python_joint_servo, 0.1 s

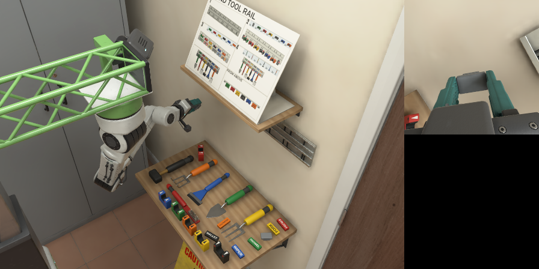R joints -118 24 83 110 -34 -40 -53, 795 319 300, 89 32 -32, 43 -35 83, 45. Torso joints 594. Base. Camera 54 -841 1375, 41 61 -68, 83 -56 0
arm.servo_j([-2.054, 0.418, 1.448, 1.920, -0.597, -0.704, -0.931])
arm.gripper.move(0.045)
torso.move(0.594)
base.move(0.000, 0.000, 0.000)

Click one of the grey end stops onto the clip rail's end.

arm.servo_j([-2.145, 0.344, 1.479, 1.953, -0.685, -0.568, -0.989])
arm.gripper.move(0.035)
